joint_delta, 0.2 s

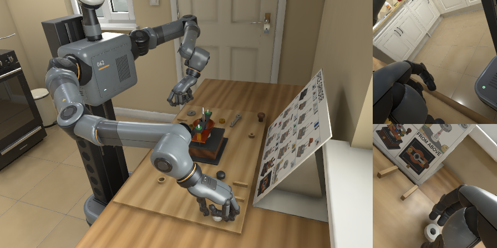R joints 62 46 -41 51 72 -59 -11, 778 -337 34, 1 0 -100, 94 34 1, 38, tips 17 20 124, 26 74 124, 6 74 124, -13 40 67. L joints 64 85 -62 136 122 -59 -54, 380 119 51, 0 1 -100, 33 94 1, 30, tips 17 -15 108, 27 -78 109, 6 -44 74, -13 -40 66. Torso joints 583. Base. Camera 1003 -778 610, -48 71 -52, 85 53 -7

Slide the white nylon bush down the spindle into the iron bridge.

R498498500498499503498500t500500500i500500500m500500500r500500500 L500500500500500500500501t500501500i500500500m500500500r500500500 B500500500
